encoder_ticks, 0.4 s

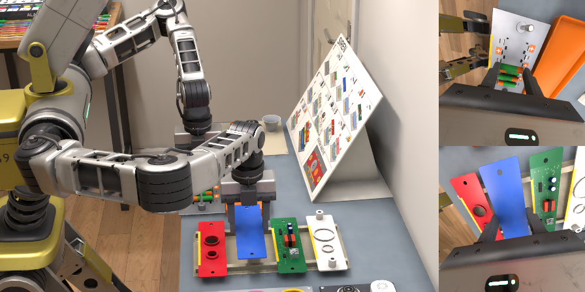R joints 103 43 -107 105 -83 80 -26, 434 -175 59, 0 0 -100, 100 -6 0, 57. L joints 110 29 -115 120 -81 68 -8, 349 84 45, 0 0 -100, 100 -6 0, 49. Torso joints 372. Base. Camera 306 -1413 912, 5 88 -47, 100 -8 -5
3218,2539,830,3247,1103,2954,1747,57,3302,2378,736,3408,1123,2827,1953,49,372,0,0,2048

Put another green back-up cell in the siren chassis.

3218,2538,830,3247,1103,2954,1747,51,3275,2371,717,3404,1087,2807,1964,42,372,0,0,2048
